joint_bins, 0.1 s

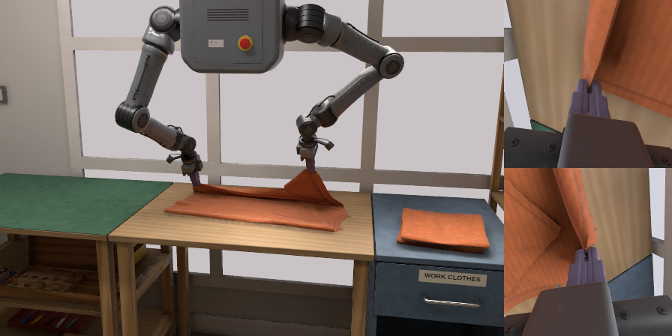R joints 59 55 -134 124 6 -66 26, 268 -245 965, 43 -7 -90, 89 -13 43, 3. L joints -21 20 -12 95 -11 -43 -67, 358 255 859, 43 -7 -90, -89 14 -43, 4. Torso joints 751. Base. Camera -1789 -406 1478, 95 18 -24, 19 -98 0

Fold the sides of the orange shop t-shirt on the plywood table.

123 122 118 127 164 124 104 0 124 129 126 129 134 135 125 0 127 128 128 128
